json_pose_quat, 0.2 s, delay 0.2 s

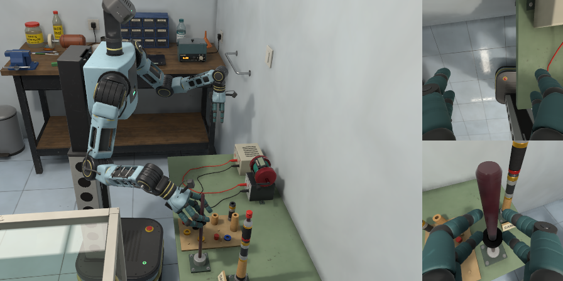R 408 -546 965, 79 -18 -58, -22 -97 -1, 25, tips 19 -21 131, 19 21 131, -19 21 131, -19 -21 131. L 496 254 930, 0 0 -100, 0 -100 0, 112, tips 19 66 131, 19 -66 131, -19 -66 131, -19 66 131. Base. Camera 356 -1455 1810, 6 85 -52, 100 -4 5
{"right": {"position": [0.408, -0.546, 0.965], "rotation": [0.049, 0.884, -0.101, 0.455], "gripper": 0.025, "thumb": [0.019, -0.021, 0.131], "index": [0.019, 0.021, 0.131], "middle": [-0.019, 0.021, 0.131], "ring": [-0.019, -0.021, 0.131]}, "left": {"position": [0.496, 0.254, 0.930], "rotation": [0.000, -1.000, 0.000, 0.001], "gripper": 0.112, "thumb": [0.019, 0.066, 0.131], "index": [0.019, -0.066, 0.131], "middle": [-0.019, -0.066, 0.131], "ring": [-0.019, 0.066, 0.131]}, "base": [0.000, 0.000, 0.000]}

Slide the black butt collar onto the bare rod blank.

{"right": {"position": [0.407, -0.545, 0.862], "rotation": [0.051, 0.881, -0.101, 0.460], "thumb": [0.019, -0.020, 0.131], "index": [0.019, 0.020, 0.132], "middle": [-0.019, 0.014, 0.129], "ring": [-0.019, -0.014, 0.129]}, "left": {"position": [0.497, 0.254, 0.930]}}
